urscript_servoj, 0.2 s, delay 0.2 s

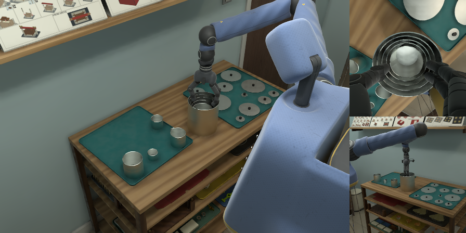R joints 121 60 -129 119 -72 7 -60, 639 -414 1024, 0 0 -100, -91 -42 0, 82, tips 0 -53 176, 15 51 178, -15 52 178. Torso joints 765. Base. Camera -160 812 2081, 49 -61 -63, -78 -62 -1
servoj([2.1091, 1.0390, -2.2562, 2.0731, -1.2598, 0.1276, -1.0404])
rq_move(118)
set_thumb([0.000, -0.053, 0.176])
set_index([0.015, 0.051, 0.178])
set_middle([-0.015, 0.052, 0.178])
set_torso([0.765])
set_base([0.000, 0.000, 0.0000])

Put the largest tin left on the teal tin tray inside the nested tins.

servoj([2.1278, 1.0159, -2.2238, 2.0847, -1.2859, 0.1634, -1.0136])
rq_move(142)
set_thumb([0.000, -0.047, 0.177])
set_index([0.015, 0.046, 0.178])
set_middle([-0.015, 0.047, 0.178])
set_base([0.000, 0.000, 0.0001])
